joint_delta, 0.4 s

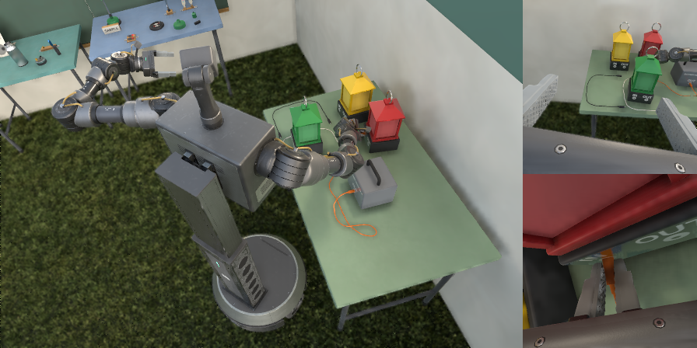R joints 47 13 -62 50 -8 -49 -58, 742 -220 44, 66 -18 -73, -68 -56 -48, 11. L joints 89 128 -79 123 -26 46 -107, 312 506 516, 72 -63 -29, -68 -72 -13, 110. Torso joints 871. Base. Camera -422 -636 1374, 42 43 -80, 58 -81 -13

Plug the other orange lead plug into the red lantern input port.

R516485500464482487489489 L500499503504500496503500 B500500500
